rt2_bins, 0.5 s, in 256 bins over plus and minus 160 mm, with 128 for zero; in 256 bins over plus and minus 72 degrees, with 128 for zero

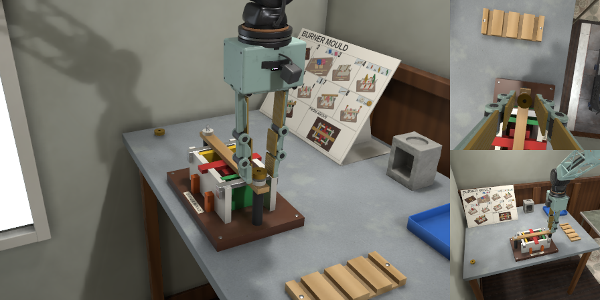R 955 -69 155, 0 0 -100, -100 0 0, 43. Base. Camera 580 -729 571, 37 81 -45, 91 -41 0

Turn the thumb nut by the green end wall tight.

0 128 128 128 128 128 205 193 128 128 128
